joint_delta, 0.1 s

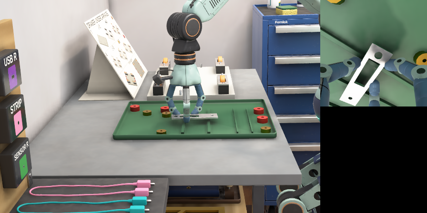R joints -42 43 75 -9 54 126, 430 406 788, 1 1 -100, 19 -98 -1, 40, tips 0 -31 147, 22 15 146, -22 15 146. Torso joints 159. Base. Camera 208 1843 1238, 19 -94 -28, -98 -19 -4

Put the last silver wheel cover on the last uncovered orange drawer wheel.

R544460523512511313485t500509498i498494499m501494499 B500500500
